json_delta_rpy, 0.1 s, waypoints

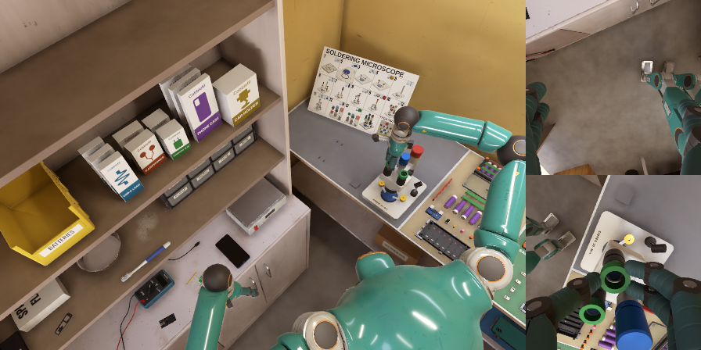R 476 -247 237, 0 0 -100, 81 -59 0, 21, tips 0 -20 145, 12 19 146, -12 18 146. L 223 421 204, 0 0 -100, 0 -100 0, 126, tips 0 75 145, 12 -74 147, -12 -74 147. Base. Camera -116 332 1350, 54 -11 -84, -33 -94 -9

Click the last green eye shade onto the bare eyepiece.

{"right": {"position": {"x": 0.0, "y": -0.1, "z": -9.2}, "rotation": {"roll": 0.1, "pitch": 0.0, "yaw": -0.2}, "grip": 0.05, "thumb": {"thumb_x": 0.0, "thumb_y": 19.4, "thumb_z": -8.4}, "index": {"index_x": 0.0, "index_y": -15.6, "index_z": -5.5}, "middle": {"middle_x": 0.0, "middle_y": -13.7, "middle_z": -5.1}}, "left": {"position": {"x": -0.5, "y": -0.3, "z": 0.6}, "rotation": {"roll": 0.1, "pitch": -0.1, "yaw": 0.0}}, "base": {"forward": -0.2, "left": 0.1, "turn_left": 0.0}}
